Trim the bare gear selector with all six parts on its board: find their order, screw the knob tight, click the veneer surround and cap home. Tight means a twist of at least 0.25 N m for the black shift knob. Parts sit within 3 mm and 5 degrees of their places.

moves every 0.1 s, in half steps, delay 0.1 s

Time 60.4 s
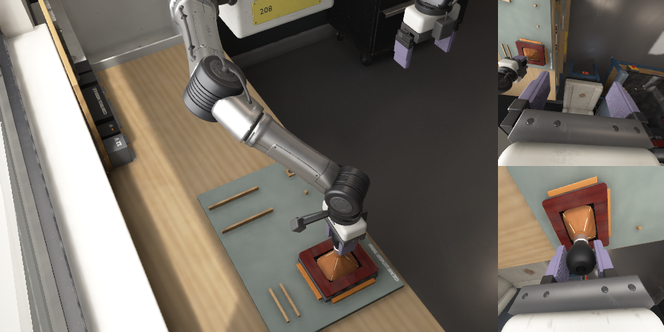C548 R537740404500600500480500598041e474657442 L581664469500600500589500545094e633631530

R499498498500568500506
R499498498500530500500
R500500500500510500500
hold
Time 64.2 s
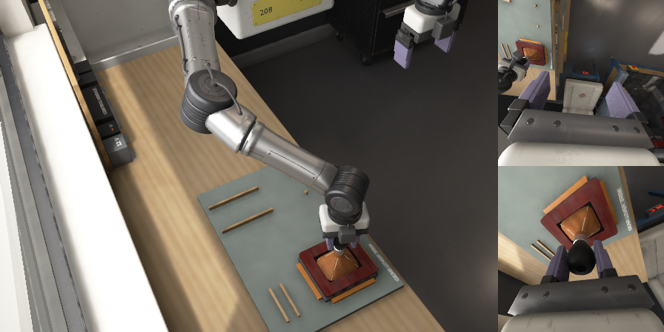C548 R537739404500600500600500502041e470666442 L581664469500600500590500545094e633631531

R500500500500604500500e506492498
R500500500500606500500
R500500500500606500500
R500500500500606500500
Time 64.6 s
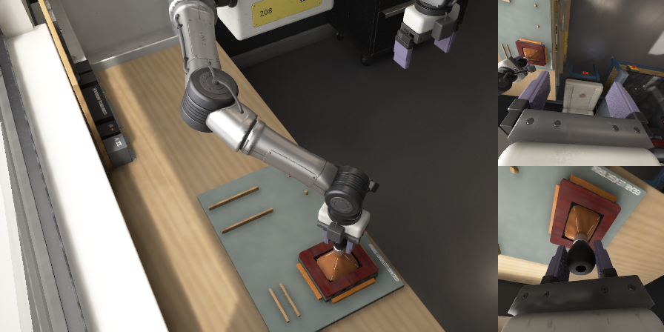C548 R537740404500600500573500432041e471664442 L581664469500600500590500545094e632631531

R500500500500608500500
R500500500500608500500
R500500500500608500500e508488500
R502500499500608500500
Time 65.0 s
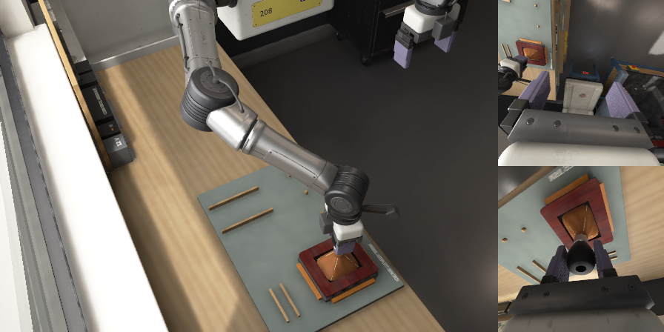C548 R537740404500600500501500400041e471663442 L581664469500600500590500545094e632631531

R502500499500608500500
R499500498500606500500
R499500498500606500500
R499500498500608500500
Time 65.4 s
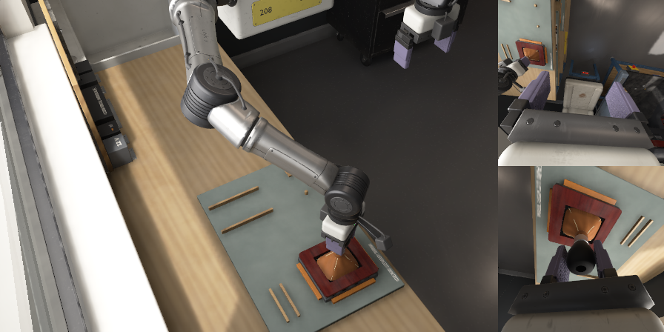C548 R537740404500600500428500430041e472662442 L581664469500600500590500545094e633631531

R501500498500608500500
R501500498500608500500
R499500498500608500500
R499500498500608500500e508488500
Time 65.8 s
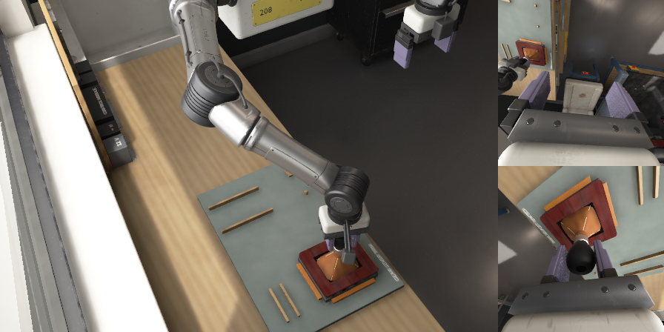C548 R537740404500600500400500505041e472661442 L581664469500600500590500545094e633631531

R499500498500606500500
R499500498498606501500
R499500498500608500500
R499500498500608500500
